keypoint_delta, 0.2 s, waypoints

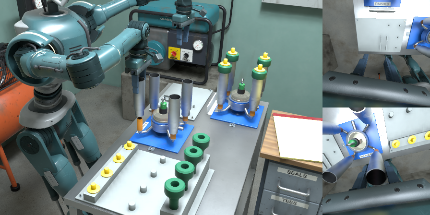R -68 566 1137, 0 100 1, -41 1 -91, 42. L 103 511 1486, 1 100 -1, -56 0 -83, 42. Base. Camera 783, 1 49 87, 100 -2 0

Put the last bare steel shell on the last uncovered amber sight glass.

R501511499496501492504500510 L500500500 B500500500
